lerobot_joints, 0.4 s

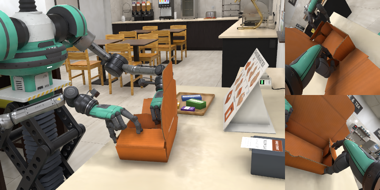R joints 5 34 -35 122 -17 -55 52, 474 -115 88, 46 4 -89, 88 7 46, 85, tips 15 -2 125, 24 98 125, 7 97 125, -10 40 66, -21 39 60. L joints 32 34 -35 85 78 -67 -69, 494 123 33, 17 -8 -98, -6 99 -9, 0, tips 19 -41 106, 19 -55 108, 7 -46 60, -10 -43 56, -22 -42 51. Torso joints 354. Base. Camera 943 -921 495, -43 86 -28, 90 43 -5
{"right_j1.pos": 5.2, "right_j2.pos": 33.5, "right_j3.pos": -35.2, "right_j4.pos": 122.1, "right_j5.pos": -16.6, "right_j6.pos": -55.2, "right_j7.pos": 52.0, "right_grip.pos": 88, "right_thumb_x.pos": 15.3, "right_thumb_y.pos": -2.3, "right_thumb_z.pos": 124.8, "right_index_x.pos": 24.0, "right_index_y.pos": 97.6, "right_index_z.pos": 125.3, "right_middle_x.pos": 6.5, "right_middle_y.pos": 97.0, "right_middle_z.pos": 124.8, "right_ring_x.pos": -9.6, "right_ring_y.pos": 40.4, "right_ring_z.pos": 66.3, "right_little_x.pos": -21.3, "right_little_y.pos": 38.8, "right_little_z.pos": 59.7, "left_j1.pos": 32.2, "left_j2.pos": 33.9, "left_j3.pos": -35.4, "left_j4.pos": 85.5, "left_j5.pos": 77.9, "left_j6.pos": -67.4, "left_j7.pos": -69.2, "left_grip.pos": 0, "left_thumb_x.pos": 18.7, "left_thumb_y.pos": -40.6, "left_thumb_z.pos": 105.6, "left_index_x.pos": 18.7, "left_index_y.pos": -55.1, "left_index_z.pos": 107.8, "left_middle_x.pos": 6.5, "left_middle_y.pos": -46.0, "left_middle_z.pos": 60.4, "left_ring_x.pos": -10.3, "left_ring_y.pos": -42.8, "left_ring_z.pos": 55.6, "left_little_x.pos": -21.9, "left_little_y.pos": -41.7, "left_little_z.pos": 50.6, "t1.pos": 354.2, "forward.pos": 0.0, "left.pos": 0.0, "turn_left.pos": 0.0}

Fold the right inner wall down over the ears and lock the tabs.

{"right_j1.pos": 2.6, "right_j2.pos": 14.6, "right_j3.pos": -35.6, "right_j4.pos": 116.0, "right_j5.pos": -46.4, "right_j6.pos": -75.4, "right_j7.pos": 63.7, "right_grip.pos": 86, "right_thumb_x.pos": 13.9, "right_thumb_y.pos": -1.3, "right_thumb_z.pos": 124.8, "right_index_x.pos": 23.0, "right_index_y.pos": 96.5, "right_index_z.pos": 126.3, "right_middle_x.pos": 6.3, "right_middle_y.pos": 97.4, "right_middle_z.pos": 125.6, "right_ring_x.pos": -9.4, "right_ring_y.pos": 40.3, "right_ring_z.pos": 65.7, "right_little_x.pos": -20.8, "right_little_y.pos": 38.8, "right_little_z.pos": 59.5, "left_j1.pos": 32.2, "left_j2.pos": 33.1, "left_j3.pos": -35.8, "left_j4.pos": 82.9, "left_j5.pos": 78.3, "left_j6.pos": -67.4, "left_j7.pos": -70.8, "left_grip.pos": 0, "left_thumb_x.pos": 20.3, "left_thumb_y.pos": -55.0, "left_thumb_z.pos": 97.3, "left_index_x.pos": 21.6, "left_index_y.pos": -42.3, "left_index_z.pos": 99.0, "left_middle_x.pos": 6.5, "left_middle_y.pos": -45.0, "left_middle_z.pos": 62.8, "left_ring_x.pos": -10.6, "left_ring_y.pos": -42.3, "left_ring_z.pos": 56.1, "left_little_x.pos": -21.6, "left_little_y.pos": -41.7, "left_little_z.pos": 50.7, "t1.pos": 354.1, "forward.pos": 0.0, "left.pos": -0.1, "turn_left.pos": 0.0}
